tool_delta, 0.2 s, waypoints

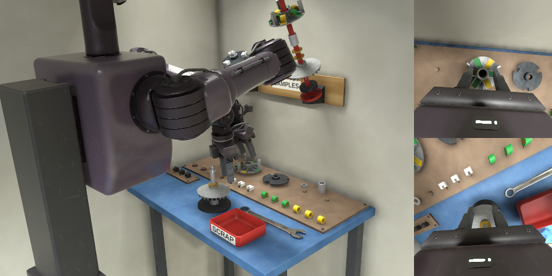R 39 527 1207, 8 99 6, 31 3 -95, 42. L 127 541 1452, 33 91 26, 62 0 -79, 46. Base. Camera 1472, -2 31 95, 100 5 0

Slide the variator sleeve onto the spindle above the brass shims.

R558511511504510507500 L500501500500500500500 B500500500
